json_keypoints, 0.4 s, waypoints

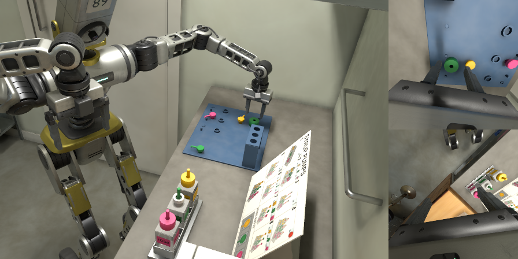R 364 -175 404, 0 0 -100, 0 100 0, 110. L 280 621 84, 0 0 -100, -93 -37 1, 54. Base. Camera 1006 -431 920, -58 55 -60, 67 74 5
{"right": {"points": [363.5, -175.0, 524.4, 363.6, -240.0, 404.4, 363.6, -110.0, 404.4]}, "left": {"points": [280.5, 621.4, 203.5, 245.7, 607.2, 83.7, 314.2, 634.4, 83.3]}, "base": [0.0, 0.0, 0.000]}

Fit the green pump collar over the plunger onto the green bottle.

{"right": {"points": [363.6, -175.0, 524.0, 363.7, -240.0, 404.0, 363.7, -110.0, 404.0]}, "left": {"points": [274.0, 640.0, 188.5, 239.5, 626.3, 68.6, 307.7, 654.3, 68.4]}, "base": [0.1, 0.1, 0.000]}
